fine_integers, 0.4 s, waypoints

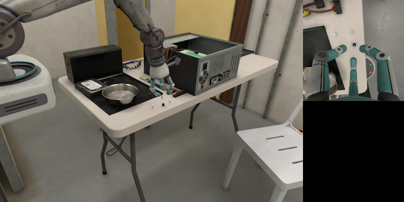R 550 -16 67, 25 -1 -97, -60 -79 -14, 29, tips 0 -22 123, 18 10 123, -18 10 123. Camera 13 -615 466, 55 68 -48, 78 -62 0
54998,-1570,6682,-28837,9894,-3638,2926,0,-2243,12271,1792,1035,12276,-1807,1043,12275

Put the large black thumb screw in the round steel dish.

55095,-1557,6186,-28862,9913,-3573,3166,0,-2229,12276,1944,1149,12317,-1967,1162,12316
